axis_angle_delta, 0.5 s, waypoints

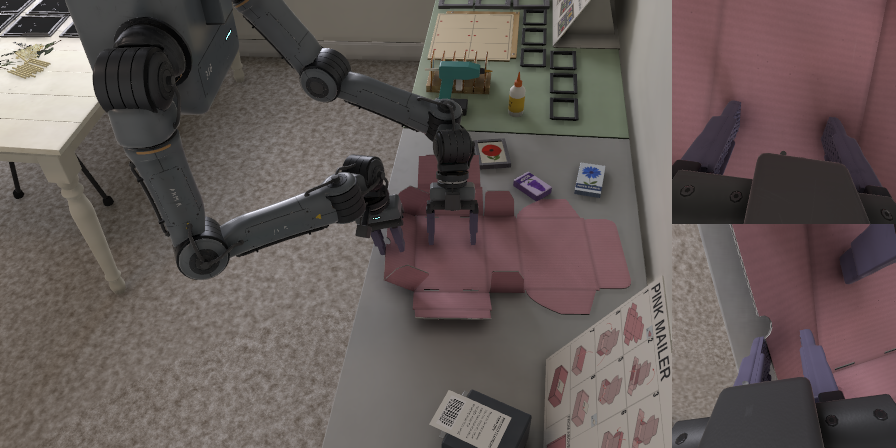R 405 -73 49, 23 0 -97, 97 5 23, 32. L 533 -14 19, 2 -42 -90, -100 -5 0, 80. Base. Camera 561 -1127 1131, -18 71 -68, 98 16 -10

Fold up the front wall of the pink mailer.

right position: -2.5 0.0 -1.6; rotation: 0.14 -0.99 0.01 6.1; gripper: 3.0
left position: -0.8 -0.1 -1.2; rotation: 0.86 0.37 -0.36 0.2; gripper: 8.2
base: 0.0 0.0 0.0
